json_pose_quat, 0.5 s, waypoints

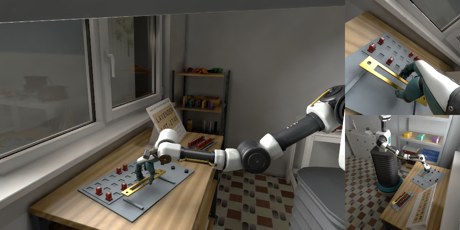R 707 -229 51, 0 0 -100, 88 -48 0, 31, tips 15 22 124, 23 68 125, 6 68 125, -10 40 60, -21 40 54. Base. Camera 515 577 544, 10 -96 -25, -99 -11 2
{"arm": {"position": [0.707, -0.229, 0.051], "rotation": [0.002, -0.860, -0.511, 0.000], "gripper": 0.031, "thumb": [0.015, 0.022, 0.124], "index": [0.023, 0.068, 0.125], "middle": [0.006, 0.068, 0.125], "ring": [-0.010, 0.040, 0.060], "little": [-0.021, 0.040, 0.054]}, "base": [0.000, 0.000, 0.000]}

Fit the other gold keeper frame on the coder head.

{"arm": {"position": [0.651, -0.325, 0.086], "rotation": [0.003, -0.833, -0.554, 0.000], "gripper": 0.017, "thumb": [0.016, 0.036, 0.122], "index": [0.023, 0.061, 0.124], "middle": [0.006, 0.061, 0.123], "ring": [-0.010, 0.041, 0.057], "little": [-0.022, 0.042, 0.051]}, "base": [0.001, 0.000, 0.000]}
